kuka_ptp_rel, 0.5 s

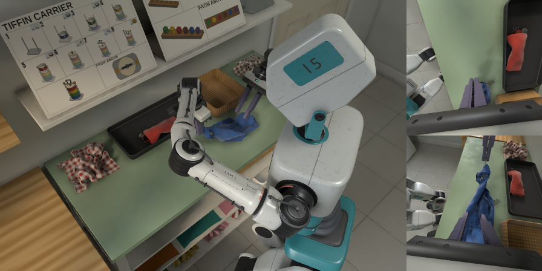R joints 117 97 -116 125 -69 66 -42, 366 -288 896, 22 52 -82, 92 -40 -1, 38. L joints 106 3 -98 73 112 -79 -45, 470 -83 933, -2 -18 -98, 92 -39 5, 3. Torso joints 287. Base. Camera 51 764 1942, 29 -61 -74, -90 -43 0

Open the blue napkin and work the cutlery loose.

R: PTP_REL {A1 0.48, A2 4.01, A3 0.69, A4 -1.01, A5 5.30, A6 -0.37, A7 -5.60}
L: PTP_REL {A1 -2.55, A2 5.85, A3 4.50, A4 1.37, A5 3.20, A6 1.61, A7 -3.58}
L: GRIP(0.1)
